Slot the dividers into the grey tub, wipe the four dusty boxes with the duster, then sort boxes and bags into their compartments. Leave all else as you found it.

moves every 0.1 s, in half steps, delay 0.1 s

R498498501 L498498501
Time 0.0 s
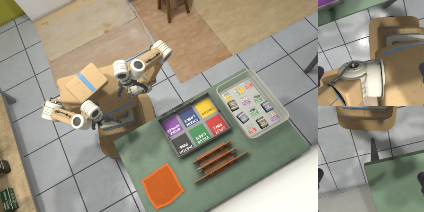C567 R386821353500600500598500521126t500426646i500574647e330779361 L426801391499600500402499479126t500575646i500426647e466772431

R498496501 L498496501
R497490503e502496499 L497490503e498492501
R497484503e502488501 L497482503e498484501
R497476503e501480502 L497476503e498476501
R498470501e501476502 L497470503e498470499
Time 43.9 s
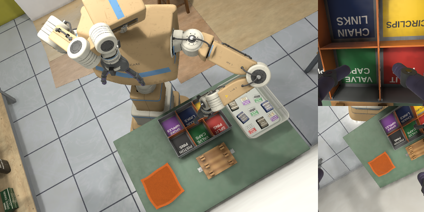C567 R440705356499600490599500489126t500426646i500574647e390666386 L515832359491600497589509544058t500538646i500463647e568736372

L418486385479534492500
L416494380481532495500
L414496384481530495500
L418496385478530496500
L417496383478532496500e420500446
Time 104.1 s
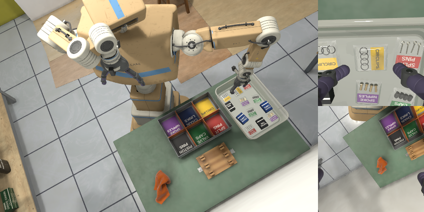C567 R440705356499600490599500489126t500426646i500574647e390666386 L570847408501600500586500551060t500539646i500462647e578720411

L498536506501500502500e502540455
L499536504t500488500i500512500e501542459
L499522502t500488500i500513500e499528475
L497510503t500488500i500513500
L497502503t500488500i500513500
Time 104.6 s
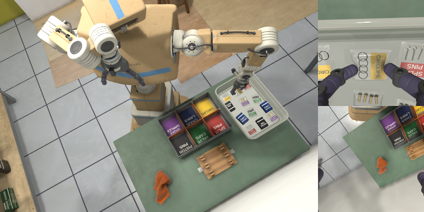C567 R440705355499600491599500489126t500426646i500574647e390666386 L570854408499600501586500551032t500524646i500476647e578727403

Lt500496499i500508498
Lt500492497i500516495
Lt500488495i500521492
hold
Li500512495
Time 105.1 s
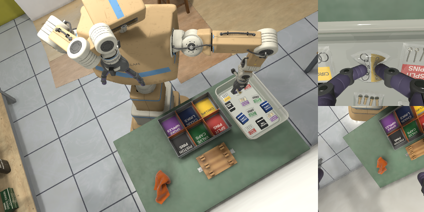C567 R440705356499600491599500489126t500426646i500574647e390666386 L570854408499600500586501551005t500512645i500490645e578728403

Lt500492497i500511495
hold
L498488501
L498462501
L496428501e498432537
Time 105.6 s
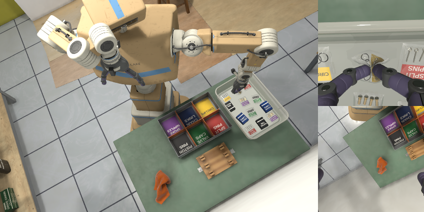C567 R440705356499600491599500489126t500426646i500574647e390666386 L570854408499600501586500551002t500510645i500492644e578727403

L490394499
L476382491499510502500
L454402479502536509500
L432440468506564516500
L411474456508588523500
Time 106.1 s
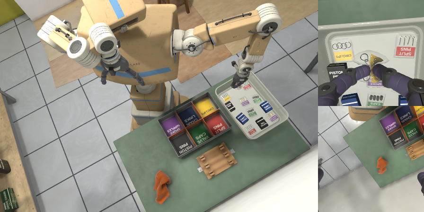C567 R440705356499600490599500489126t500426646i500574647e390666386 L565831406498600501591502541002t500510645i500492644e575705414

L397496446507602527500
L387506443508606529500
L383510442508608529500
L387510445509606527500
L394518449506600523500
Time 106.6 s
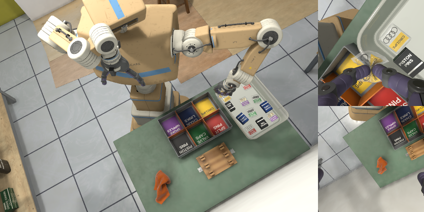C567 R440705355499600490599500489126t500426646i500574647e390666386 L539829394482597518588524459002t500510645i500492645e577718402

L414534459495582511500
L433554471484558499500e463600431
L458568486471528485500
L476576497464510479500
L490568506466500482500
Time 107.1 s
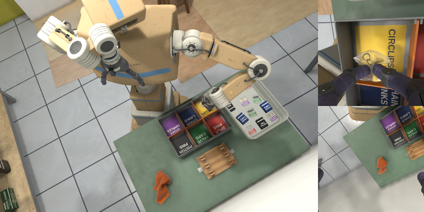C567 R440705355499600491599500489126t500426646i500574647e390666386 L519841384490598520545522414002t500510645i500492644e571747384

L498554508471498485500
L502528507482498491500
hold
hold
hold
